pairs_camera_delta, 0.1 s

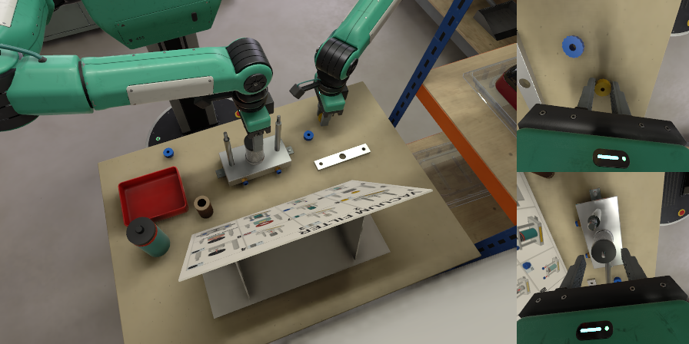R -13 -85 730, 2 46 89, -33 -84 44, 60. L 179 -153 886, 3 46 89, -18 -87 46, 26. Base. Camera 745, -3 -45 -89

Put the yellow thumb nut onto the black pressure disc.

R: position x=-12 y=-10 z=-41 rotation rx=-0.1 ry=+1.8 rz=+3.4 grip=+14 | L: position x=-7 y=-9 z=-25 rotation rx=+0.0 ry=+0.1 rz=+0.4 grip=-26 | base forward=+0 left=+0 turn_left=+0.0
